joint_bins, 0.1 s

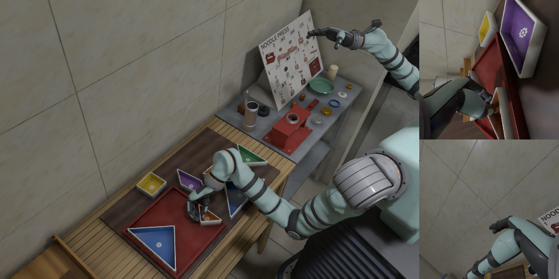R joints 50 47 -15 117 -103 42 -111, 492 -52 432, -20 98 6, 98 20 1, 81, tips 13 -10 103, 18 89 104, 3 90 105. L joints 21 4 31 111 0 -128 52, 353 492 46, -48 19 -85, -47 -88 7, 0, tips 13 -33 104, 17 -44 105, 3 -44 105. Torso joints 217. Base. Camera -125 819 1015, 55 -40 -73, -55 -83 4

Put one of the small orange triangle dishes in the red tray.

128 128 128 128 128 128 128 255 128 128 128 128 128 128 128 128 128 128 128 128 128 128 128 128 0 127 132 130 128 125 129 128 126 129 128 128 128 128
